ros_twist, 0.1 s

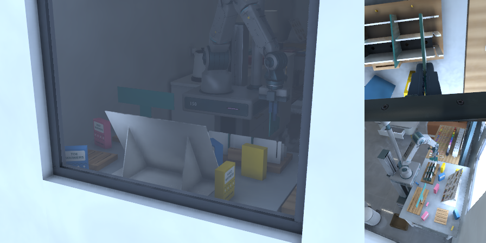R 330 366 989, -1 0 -100, 2 100 0, 3. Base. Camera 2051 885 1507, -84 -45 -29, -47 88 -1

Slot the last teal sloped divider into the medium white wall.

twist: {linear: {x: -0.027, y: 0.067, z: -0.031}, angular: {x: -0.01, y: -0.01, z: 0.07}}
gripper: {position: 0.000}
cmd_vel: {linear: {x: 0.000, y: 0.000}, angular: {z: 0.00}}
